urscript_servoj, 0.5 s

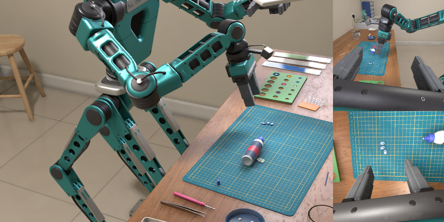R joints 61 27 -52 96 -128 101 45, 533 -124 97, 30 5 -95, 10 -99 -2, 60. L joints 35 39 -6 91 -55 86 -68, 465 191 246, 2 -100 -7, -98 -1 -18, 94. Torso joints 97. Camera 950 -1405 830, -42 76 -50, 89 46 -5
servoj([1.0731, 0.4632, -0.9138, 1.6747, -2.2386, 1.7699, 0.7938]) # right
rq_move(93) # right
servoj([0.6053, 0.6729, -0.1039, 1.5873, -0.9667, 1.4976, -1.1891]) # left
rq_move(0) # left
set_torso([0.097])

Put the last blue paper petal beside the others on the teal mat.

servoj([1.0397, 0.5435, -0.8978, 1.8414, -2.2590, 1.7318, 0.7827]) # right
